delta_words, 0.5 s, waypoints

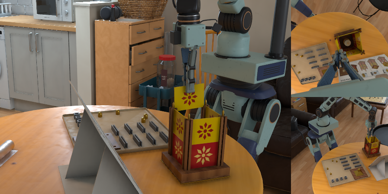R 134 289 1086, 6 100 2, 32 0 -95, 2. Base. Camera 535, 1 29 96, 100 -2 0

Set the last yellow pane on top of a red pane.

R right 5 down 19 away 2 tipnear 1 tipleft 4 close 2 B500500500
